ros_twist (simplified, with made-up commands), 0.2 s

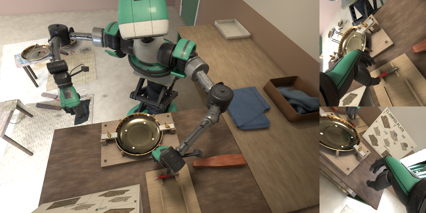R 528 -147 143, 0 0 -100, 67 74 0, 30, tips 15 24 125, 24 69 126, 6 69 126, -10 40 66, -21 39 60. L 568 316 66, 24 11 -97, 75 61 25, 46, tips 15 -12 124, 21 -71 126, 4 -74 125, -12 -76 122, -27 -71 109. Base. Camera 795 372 796, -56 -23 -80, -41 91 2

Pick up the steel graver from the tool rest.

right_twist: {linear: {x: 0.000, y: 0.000, z: 0.000}, angular: {x: 0.00, y: 0.00, z: 0.00}}
right_gripper: {position: 0.030}
right_thumb: {thumb_x: 0.000, thumb_y: 0.000, thumb_z: 0.000}
right_index: {index_x: 0.000, index_y: 0.000, index_z: 0.000}
right_middle: {middle_x: 0.000, middle_y: 0.000, middle_z: 0.000}
right_ring: {ring_x: 0.000, ring_y: 0.000, ring_z: 0.000}
right_little: {little_x: 0.000, little_y: 0.000, little_z: 0.000}
left_twist: {linear: {x: 0.039, y: 0.155, z: -0.090}, angular: {x: 0.06, y: 0.01, z: -0.19}}
left_gripper: {position: 0.031}
left_thumb: {thumb_x: 0.000, thumb_y: -0.033, thumb_z: -0.001}
left_index: {index_x: 0.000, index_y: 0.000, index_z: 0.000}
left_middle: {middle_x: 0.000, middle_y: 0.014, middle_z: 0.000}
left_ring: {ring_x: 0.000, ring_y: 0.017, ring_z: 0.000}
left_little: {little_x: -0.001, little_y: 0.009, little_z: 0.000}
cmd_vel: {linear: {x: 0.000, y: 0.000}, angular: {z: 0.00}}
